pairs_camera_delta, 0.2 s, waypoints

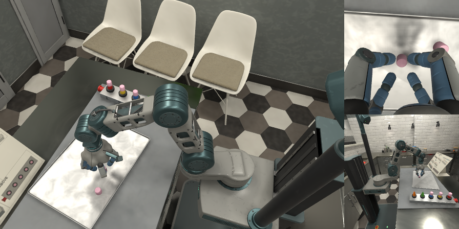R -279 203 994, -5 61 79, -93 26 -26, 39, tips 0 -29 157, 29 0 157, 0 30 157, -30 0 157. Base. Camera 993, 5 -60 -79

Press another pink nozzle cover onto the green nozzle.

position x=-1 y=+13 z=+17 rotation rx=+0.1 ry=-0.1 rz=+0.2 grip=-5 thumb thumb_x=+0 thumb_y=+3 thumb_z=+0 index index_x=-4 index_y=+0 index_z=+0 middle middle_x=+0 middle_y=-5 middle_z=+0 ring ring_x=+4 ring_y=+0 ring_z=+0 | base forward=+0 left=+0 turn_left=+0.0
